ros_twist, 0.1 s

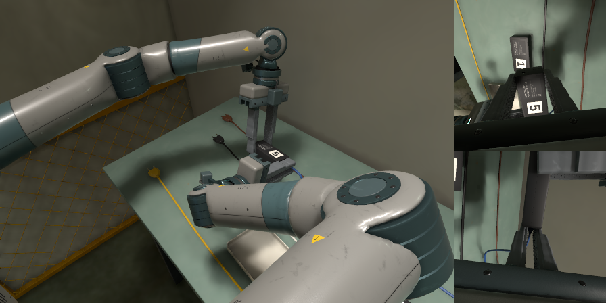R 708 50 130, 95 7 -31, 32 -3 95, 11. L 708 150 139, -31 -13 -94, 95 -1 -31, 49. Camera 297 -308 663, 42 63 -65, 77 -63 -11

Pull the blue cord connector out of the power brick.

right_twist: {linear: {x: 0.000, y: -0.015, z: 0.001}, angular: {x: 0.00, y: 0.00, z: 0.00}}
right_gripper: {position: 0.000}
left_twist: {linear: {x: 0.000, y: 0.000, z: 0.000}, angular: {x: 0.00, y: 0.00, z: 0.00}}
left_gripper: {position: 0.040}
